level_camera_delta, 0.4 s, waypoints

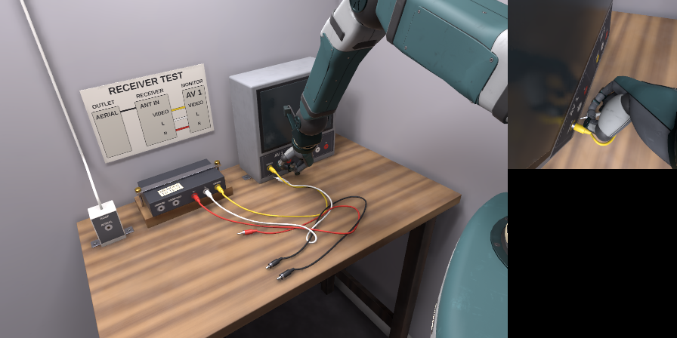R 39 531 862, -71 67 22, 69 60 40, 0, tips 18 40 106, 20 51 108, 7 44 71. Camera 568, -4 52 86, 100 8 0

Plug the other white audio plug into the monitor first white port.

R499499502500500500501t500501499i500498499m500500498
